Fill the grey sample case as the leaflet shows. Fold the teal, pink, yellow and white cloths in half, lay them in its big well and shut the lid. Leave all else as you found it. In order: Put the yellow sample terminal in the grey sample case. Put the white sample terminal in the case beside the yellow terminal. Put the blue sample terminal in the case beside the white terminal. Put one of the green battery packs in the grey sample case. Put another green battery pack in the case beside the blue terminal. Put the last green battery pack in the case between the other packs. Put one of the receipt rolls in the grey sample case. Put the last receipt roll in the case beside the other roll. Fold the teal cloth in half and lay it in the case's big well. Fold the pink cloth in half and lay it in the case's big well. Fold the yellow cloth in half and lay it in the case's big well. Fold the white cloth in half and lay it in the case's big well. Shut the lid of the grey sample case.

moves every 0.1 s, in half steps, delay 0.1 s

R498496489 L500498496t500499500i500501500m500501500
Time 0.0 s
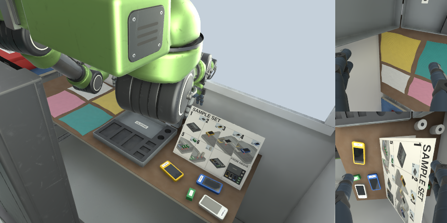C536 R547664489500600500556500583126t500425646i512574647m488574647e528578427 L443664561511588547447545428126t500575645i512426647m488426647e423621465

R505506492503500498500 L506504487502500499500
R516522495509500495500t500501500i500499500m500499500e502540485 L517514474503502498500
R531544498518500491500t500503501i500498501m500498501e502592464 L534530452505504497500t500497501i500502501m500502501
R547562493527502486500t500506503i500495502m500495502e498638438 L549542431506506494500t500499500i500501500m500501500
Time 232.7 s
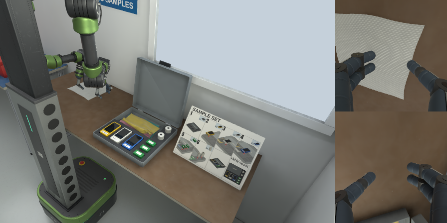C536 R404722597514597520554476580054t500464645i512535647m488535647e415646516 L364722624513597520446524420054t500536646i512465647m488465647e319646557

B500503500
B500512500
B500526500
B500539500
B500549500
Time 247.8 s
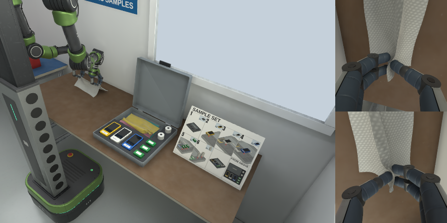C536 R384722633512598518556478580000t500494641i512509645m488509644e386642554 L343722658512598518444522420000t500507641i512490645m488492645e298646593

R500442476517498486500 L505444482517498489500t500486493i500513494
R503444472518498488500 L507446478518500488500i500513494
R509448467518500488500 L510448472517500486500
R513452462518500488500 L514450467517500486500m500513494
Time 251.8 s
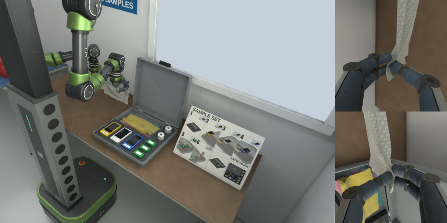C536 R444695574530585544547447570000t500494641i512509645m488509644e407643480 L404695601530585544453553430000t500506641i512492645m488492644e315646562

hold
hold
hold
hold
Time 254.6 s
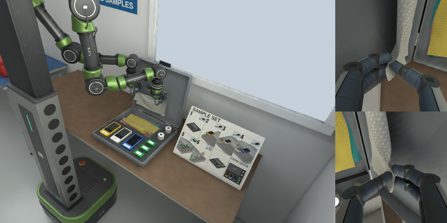C536 R508695546529585544548447570000t500494641i512509645m488509644e418647504 L468695573529585544452553430000t500506641i512492645m488492644e373633564

L498500501
hold
R497500499
hold
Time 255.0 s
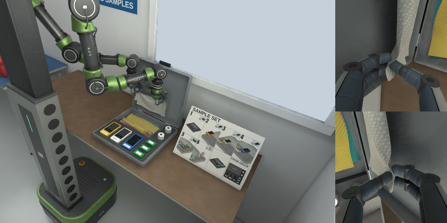C536 R508695547530585544547447570000t500494641i512509645m488509644e419647505 L468695574529585544452553430000t500506641i512492645m488492644e374633564

hold
hold
R497506499498500501500 L497508499498500501500
R497518499497500502500 L497518499497500502500
R496528498495500503500 L496528498495500503500
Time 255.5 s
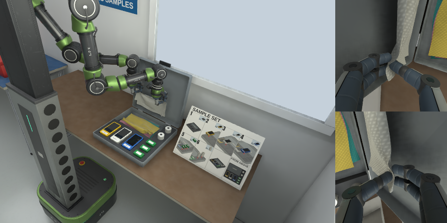C536 R508696547530585544548447570000t500494641i512509645m488509644e419647505 L468696574529585544452553430000t500506641i512492645m488492644e374633564

R495534496493500504500 L495532496492500506500
R493536493492500506500 L493536493490500507500
R492536491490500507500 L490538492490500507500
R488536486490500507500 L485536486490500507500
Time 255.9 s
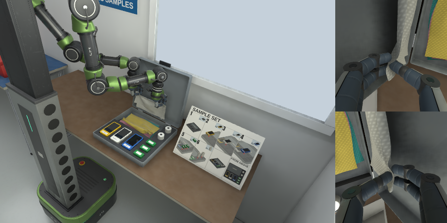C536 R507702546527587541549451572000t500494641i512509645m488509644e420647505 L468701573527588540451548428000t500506641i512492645m488492644e376631565

R485534481490500507500 L484534480491500504500
R480530475490500507500 L480530475489500505500
R477528470489500505500 L477528470490500507500
R475526466489500505500 L475526466490500507500
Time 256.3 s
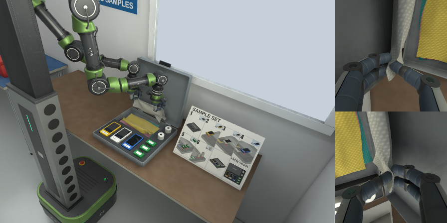C536 R505708543523591535551458575000t500494641i512509645m488509644e421647505 L466708570523591535449542425000t500506641i512492645m488492644e377631565

R474526465490500507500 L474526465490500507500
R473528463490500507500 L474528465490500507500
R473528463490500507500 L473530463490500507500
R473530463490500507500 L473530463490500507500
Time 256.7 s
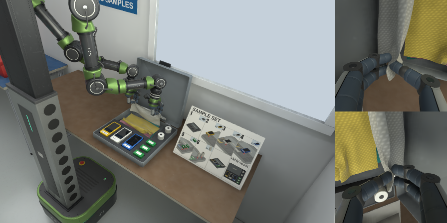C536 R501713537520593530552464577000t500494641i512509645m488509644e418647505 L461713564519594530448535423000t500506641i512492645m488492644e377631564

R473530463490500507500 L470532462489500505500
R473532463490500507500 L471532464489500505500
R471532461489500505500 L471532464490500507500
R471532461491500504500 L473532463492500506500
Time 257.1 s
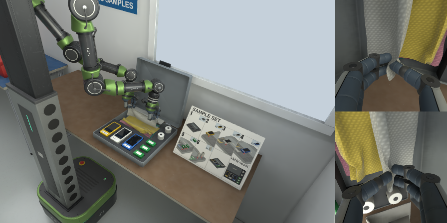C536 R497719531516596524554471579000t500494641i512509645m488509644e416647504 L457719558516596524446529421000t500506641i512492645m488492644e376631563

R473530463492500506500 L473530463492500506500
R475528466493500504500 L474528465493500504500
R476526468493500504500 L475526466493500504500
R476522468492500503500 L476522468493500504500
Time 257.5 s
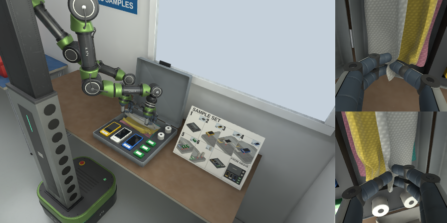C536 R493724524513597520554477581000t500494641i512509645m488509644e414647503 L453724551512597519446523419000t500506641i512492645m488492644e376631561

R477520470493500504500 L478520471492500503500
R479514476495500503500 L480514475
R483510478495500503500 L484510480495500503500
R486506483 L486506483497500502500
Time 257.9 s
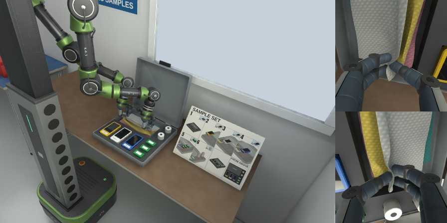C536 R489728519510598516555481581000t500494641i512509645m488509644e412647503 L449728546510598516445519419000t500506641i512492645m488492644e376631560

R491504487 L489504488
L492502491
hold
R496498498
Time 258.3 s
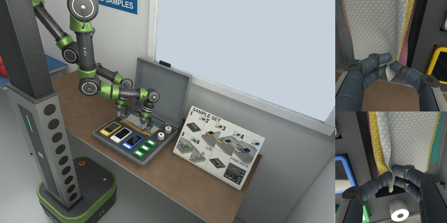C536 R487729517509599514555483582000t500494641i512509645m488509644e411647502 L448729544509599514445517418000t500506641i512492645m488492644e376631559

hold
R497498499
hold
hold
L496498501
R497498502
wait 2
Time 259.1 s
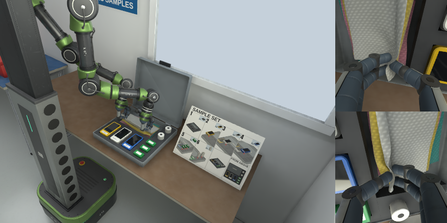C536 R487729517509599514555483582000t500494641i512509645m488509644e411647502 L447729544509599514445517418000t500506641i512492645m488492644e376631559

R497498499
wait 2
R498504501 L498502501
R499508503 L499508503
R501510504 L501510504
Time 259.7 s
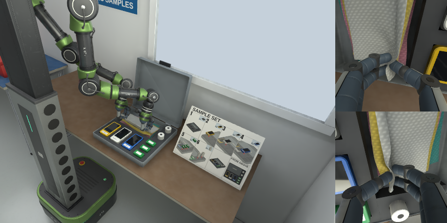C536 R487730517509599514555483582000t500494641i512509645m488509644e411647502 L447730544509599514445517418000t500506641i512492645m488492644e376631559

R502510506 L502510506
Rt500508497i500492497m500493498 Lt500492497i500507497m500508497
Rt500496501i500501500m500502501 Lt500504501i500498500m500498500
Rt500488504i500508502m500507502 Lt500512504i500491502m500491502
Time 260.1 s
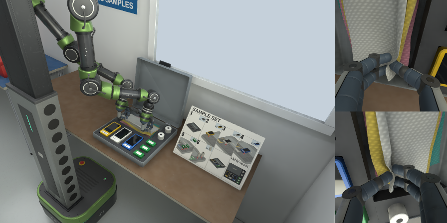C536 R488731518509599514555483582000t500494642i512509645m488509645e413647503 L448731545509599514445517418000t500506642i512492645m488492645e378629559

Rt500487504i500509502m500508502 Lt500514504i500490502m500490502
hold
Rt500496501i500503501 Lt500504501i500496501m500497501
Rt500499500 Li500499500
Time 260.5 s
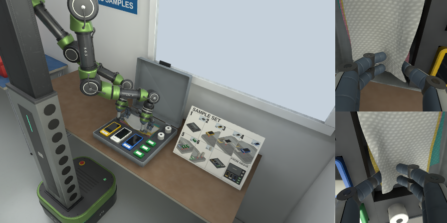C536 R488731518509599514555483582019t500481646i512517647m488517646e413647503 L448731545509599514445517418019t500519645i512483647m488483646e378629559

R499498498 Lm500499500
R498492497 L496492498
R495484496t500498500i500502500m500502500 L495484496t500502500i500498500m500498500
R494476494502500499500 L494476494502500499500
R491470494505500497500t500497500i500504500m500504500 L491472494503500498500t500503500i500496500m500497500
